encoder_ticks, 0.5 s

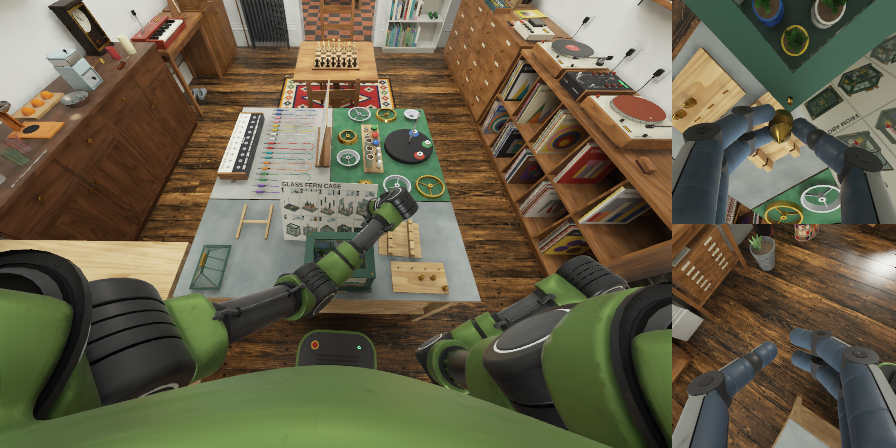R joints 58 0 126 -28 -74 155, 194 -661 370, -50 -44 -74, -61 79 -6, 12, tips 0 -15 146, 12 14 147, -12 14 147. L joints -44 29 72 -38 -98 -98, 530 -123 233, -3 -4 -100, 71 71 -5, 14, tips 0 15 145, 12 -17 146, -12 -15 146. Torso joints 816. Base. Camera 101 1 986, 51 3 -86, 5 -100 0
2705,2046,3482,1735,1205,3806,12,0,-15,146,12,14,147,-12,14,147,1552,2380,2871,1619,931,933,14,0,15,145,12,-17,146,-12,-15,146,816,0,0,2048

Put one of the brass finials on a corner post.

2705,2046,3482,1735,1204,3806,12,0,-14,145,12,14,147,-12,13,147,1560,2369,2874,1614,933,943,0,0,8,142,12,-10,144,-12,-9,144,816,0,0,2048
